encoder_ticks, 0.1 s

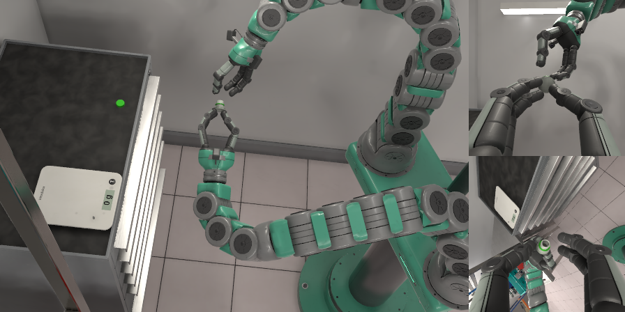R joints 28 0 3 24 19 21 130, 550 -364 222, 52 17 -84, -81 -22 -54, 34, tips 0 -26 146, 12 25 146, -12 25 147. L joints -47 20 23 14 80 34 -33, 579 -313 180, -35 -87 35, -93 36 -3, 8, tips 0 11 144, 12 -15 146, -12 -12 145. Camera 913 500 1419, -23 -47 -85, -94 33 7
2364,2049,2084,2317,2267,2286,3525,34,0,-26,146,12,25,146,-12,25,147,1514,2275,2315,2212,2959,2440,1676,8,0,11,144,12,-15,146,-12,-12,145

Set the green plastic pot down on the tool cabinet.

2361,2050,2085,2318,2268,2284,3525,33,0,-25,146,12,24,146,-12,24,147,1514,2275,2315,2212,2959,2440,1676,0,0,-2,138,12,-4,142,-12,-3,141
